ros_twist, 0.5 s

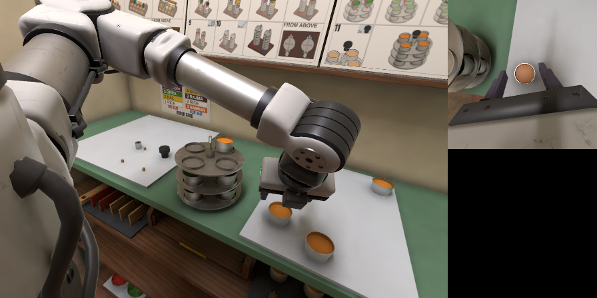R 637 -70 75, 50 18 -85, 33 -94 0, 66. Camera 274 -114 364, 78 40 -48, 48 -88 5

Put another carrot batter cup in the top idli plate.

twist: {linear: {x: -0.002, y: -0.003, z: -0.026}, angular: {x: 0.00, y: 0.00, z: 0.00}}
gripper: {position: 0.066}
